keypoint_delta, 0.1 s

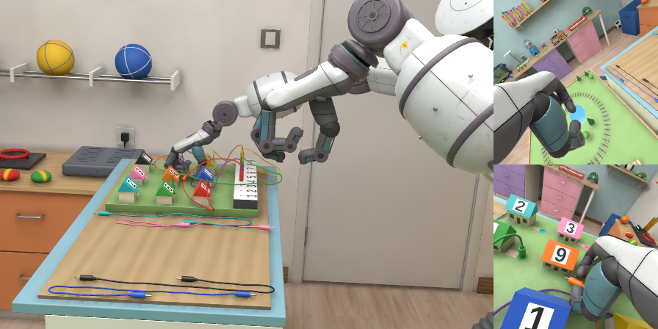R -171 648 1994, -2 98 -19, -99 0 13, 8, tips 24 38 133, 26 79 135, 8 54 93. L 83 283 971, 0 100 0, 99 0 -10, 8, tips 24 -39 133, 26 -79 135, 9 -54 93. Base. Camera 688, 1 28 96, 100 -5 0

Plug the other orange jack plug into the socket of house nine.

R503501502492500495501500497t500502499i500498499m500500498 L500500500504500500495500501t500500500i500500500m500500499 B500500500
